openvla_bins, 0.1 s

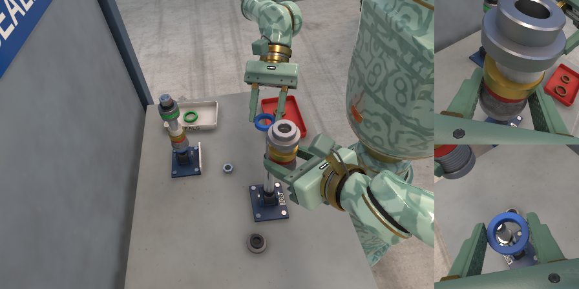R 106 -57 643, -14 99 8, -94 -16 29, 46. L 122 25 543, -47 -26 85, 81 -50 29, 50. Base. Camera 1562, -12 -63 -76

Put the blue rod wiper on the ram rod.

130 133 125 128 126 127 83 128 128 128 128 128 128 91 128 128 128
